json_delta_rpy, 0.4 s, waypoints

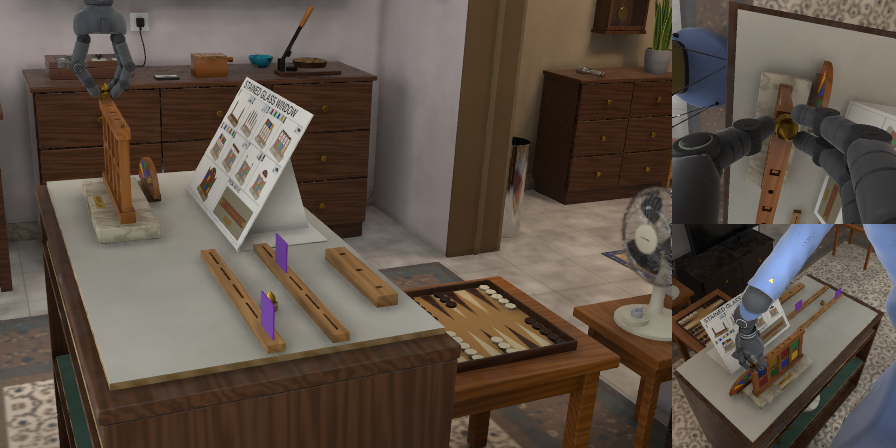R 556 118 263, 0 0 -100, 99 12 0, 17, tips 0 -20 177, 15 16 178, -15 21 179. Base. Camera 349 -1748 610, 36 87 -34, 93 -37 4

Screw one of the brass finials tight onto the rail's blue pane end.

{"arm": {"position": {"x": 0.3, "y": 0.5, "z": -0.4}, "rotation": {"roll": 0.0, "pitch": 0.0, "yaw": -1.4}, "grip": 0.08, "thumb": {"thumb_x": 0.0, "thumb_y": 0.6, "thumb_z": -0.4}, "index": {"index_x": 0.0, "index_y": -8.0, "index_z": 0.3}, "middle": {"middle_x": 0.0, "middle_y": -0.4, "middle_z": -0.2}}}
